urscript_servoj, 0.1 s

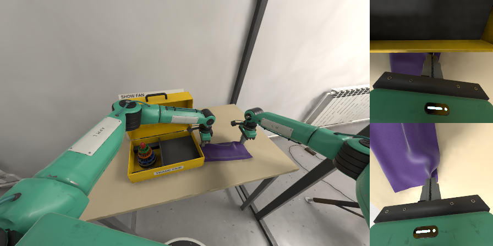R joints 82 30 -98 65 -91 76 -70, 729 -237 32, -1 0 -100, 96 28 -1, 2. L joints 86 11 -105 71 91 -73 -13, 658 7 32, -1 0 -100, 96 27 -1, 2. Torso joints 626. Base. Camera 141 16 627, 75 15 -64, 20 -98 0
servoj([1.4303, 0.5212, -1.7122, 1.1381, -1.5917, 1.3283, -1.2235]) # right
rq_move(250) # right
servoj([1.4937, 0.1908, -1.8404, 1.2474, 1.5894, -1.2806, -0.2339]) # left
rq_move(250) # left
set_torso([0.626])
set_base([0.000, 0.000, 0.0000])

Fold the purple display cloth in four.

servoj([1.4047, 0.5177, -1.7179, 1.1271, -1.6010, 1.3033, -1.2278]) # right
rq_move(231) # right
servoj([1.4729, 0.1874, -1.8589, 1.2461, 1.5716, -1.2435, -0.2247]) # left
rq_move(231) # left
set_torso([0.630])
